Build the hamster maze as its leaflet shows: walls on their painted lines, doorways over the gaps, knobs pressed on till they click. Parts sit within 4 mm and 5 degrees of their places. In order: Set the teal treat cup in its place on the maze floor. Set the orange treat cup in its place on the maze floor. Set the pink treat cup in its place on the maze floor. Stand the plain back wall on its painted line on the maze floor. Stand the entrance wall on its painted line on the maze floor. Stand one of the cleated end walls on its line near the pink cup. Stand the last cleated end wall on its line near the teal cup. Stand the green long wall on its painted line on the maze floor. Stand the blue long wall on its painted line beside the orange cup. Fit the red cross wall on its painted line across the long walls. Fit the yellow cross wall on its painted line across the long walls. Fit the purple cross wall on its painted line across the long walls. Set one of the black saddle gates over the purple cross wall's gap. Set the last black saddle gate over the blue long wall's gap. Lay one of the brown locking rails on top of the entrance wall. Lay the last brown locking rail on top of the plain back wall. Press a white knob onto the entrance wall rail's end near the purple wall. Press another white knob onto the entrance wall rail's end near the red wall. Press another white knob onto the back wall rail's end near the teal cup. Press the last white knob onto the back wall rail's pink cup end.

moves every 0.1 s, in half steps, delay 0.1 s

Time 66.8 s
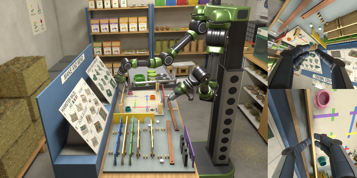C524 R471688659514599498599486497003t500490644i512511647m488511647e561632690 L550650544453573550433508426013t500515646i512486646m488485647e620665585

Rt500498500
R503498503
R503496503
R503486503
R504472502
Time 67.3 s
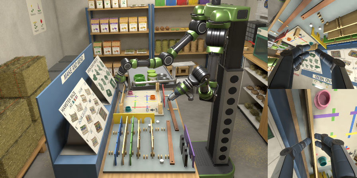C524 R470688659514599498599486497008t500488644i512512646m488512646e561632690 L550650544453573550433508426013t500515646i512486646m488485647e620665585

R504450499
R507438493i500501500m500501500
R515446475t500499501
R527466453501500501500t500498501i500502501m500502501
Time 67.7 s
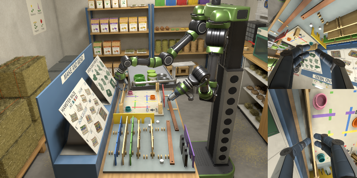C524 R471681658514599497599486497007t500488644i512512646m488512646e561632690 L550650544453573550433508426013t500515646i512486646m488485647e620665585

R542484422503500503500t500497501
R553494398501500504500
R556498390501500504500
R553498398501500504500
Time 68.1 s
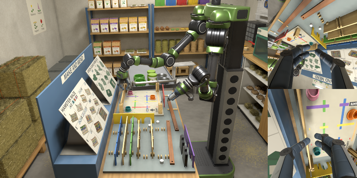C524 R477677647512599498599487497012t500485645i512514647m488514647e565633684 L550650544454573550433508426013t500515646i512486646m488485647e620665585

R540504423
R528508451501500501500
R515508478
R506504492
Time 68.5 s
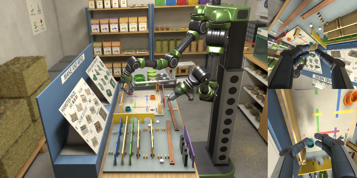C524 R484678631511599500599489497012t500485645i512514647m488514647e569633677 L550650544453573550433508426013t500515646i512486646m488485647e620665585

R503500500
hold
hold
B500502500
B500506500
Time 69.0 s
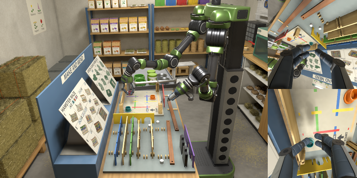C524 R485678630511599500599489497012t500485645i512514647m488514647e569632676 L550650544453573550433508426013t500515646i512486646m488485647e620665585

B501513500
B501521500
B501529500
B501536500
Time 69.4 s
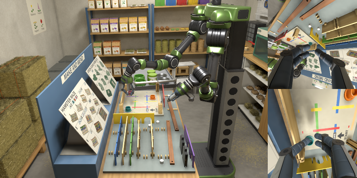C524 R485678626511599499599489497012t500485645i512514647m488514647e569632671 L550650540453573550433507426013t500515646i512486646m488485647e620665580

B502541500
B502546501
B502550501
B502554500
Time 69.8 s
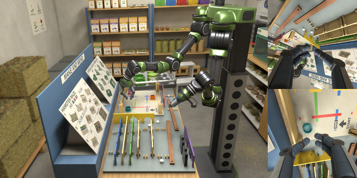C524 R484678608511599500599489497012t500485645i512514647m488514647e568632654 L549650521453573550433508426013t500515646i512486646m488485647e619665563

B502558500
B502560500
B502562500
B503562501
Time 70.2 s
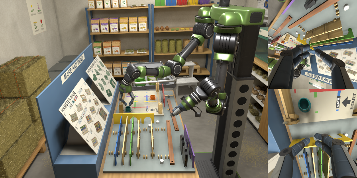C524 R483678583511599500599489497012t500485645i512514647m488514647e567632629 L549650497453573550433508426013t500515646i512486646m488485647e618665539

B503562501
B502560500
B502558500
B502555500
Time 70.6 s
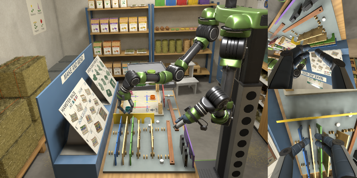C524 R482679556511599500599489497012t500485645i512514647m488514647e566632603 L548650470453573550433508426013t500515646i512486646m488485647e617665512

B502551501
B502547500
B502542500
R501498504499500501500 B501536500
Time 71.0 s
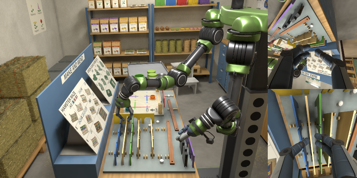C524 R482678531511599500599489497012t500485645i512514647m488514647e565633576 L547650445453573550433508426013t500515646i512486646m488485647e617665485

B501529501
B501523500
B501516500
B500508500
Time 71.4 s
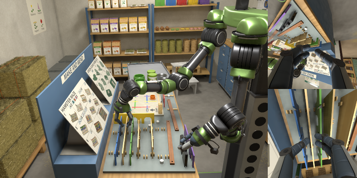C524 R481678519510599499599490497012t500485645i512514647m488514647e565633566 L547650433453573550433508426013t500515646i512486646m488485647e616665475

hold
hold
R503510506
R501524501
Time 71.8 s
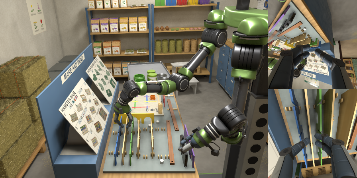C524 R481678519510599499599490497012t500485645i512514647m488514647e565633565 L547650433453573550433508426013t500515646i512486646m488485647e616665474

R501546499
R501558499
R501556501
R501544504
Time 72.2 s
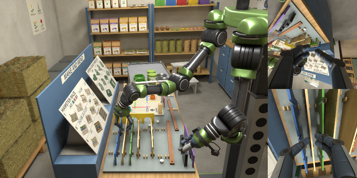C524 R481685518510599499599490497012t500485645i512514647m488514647e566633565 L547650432453573550433508426013t500515646i512486646m488485647e616665474

R501524504
hold
hold
hold
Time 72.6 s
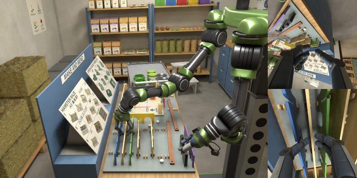C524 R481691519510599499599490497012t500485645i512514647m488514647e566633566 L547650432453573550433508426013t500515646i512486646m488485647e616665474

hold
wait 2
R503498500
R503498500
hold
